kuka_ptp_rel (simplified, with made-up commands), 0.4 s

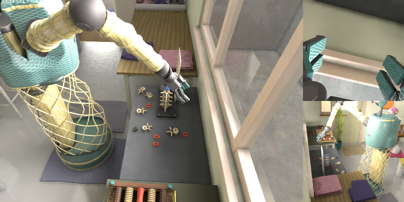R joints 134 40 9 109 45 31 -69, 811 -461 379, 62 -20 -76, 31 95 0, 97. Torso joints 814. Base. Camera 462 -1223 1171, 13 68 -72, 98 -19 0

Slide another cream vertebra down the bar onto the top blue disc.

PTP_REL {A1 -4.29, A2 -1.21, A3 2.05, A4 -1.94, A5 5.90, A6 9.96, A7 9.11}
